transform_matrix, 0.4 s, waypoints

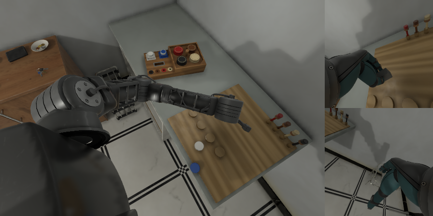R 367 -465 928, 0 0 -100, 100 0 0, 96, tips 15 -12 123, 21 106 124, 4 106 125, -13 107 122. L 530 224 894, -1 0 -100, -83 -56 1, 15, tips 15 -29 124, 23 -59 125, 6 -60 125, -11 -43 55. Base. Head 72 64. Camera 179 59 1501, 14 42 -90, 95 -31 0
right matrix: 0.000 1.000 0.000 0.367 1.000 0.000 0.000 -0.465 0.000 0.000 -1.000 0.928; gripper: 0.096; thumb: 0.015 -0.012 0.123; index: 0.021 0.106 0.124; middle: 0.004 0.106 0.125; ring: -0.013 0.107 0.122
left matrix: 0.557 -0.830 -0.012 0.530 -0.830 -0.557 -0.003 0.224 -0.004 0.012 -1.000 0.894; gripper: 0.015; thumb: 0.015 -0.029 0.124; index: 0.023 -0.059 0.125; middle: 0.006 -0.060 0.125; ring: -0.011 -0.043 0.055
base: 0.000 0.000 0.000
head: 1.255 1.117

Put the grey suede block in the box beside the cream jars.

right matrix: -0.001 1.000 0.000 0.367 1.000 0.001 0.000 -0.465 0.000 0.000 -1.000 0.928
left matrix: 0.858 -0.513 -0.005 0.543 -0.513 -0.858 0.001 0.367 -0.005 0.001 -1.000 0.894; gripper: 0.000; thumb: 0.016 -0.045 0.119; index: 0.022 -0.050 0.122; middle: 0.005 -0.052 0.122
head: 1.253 1.117
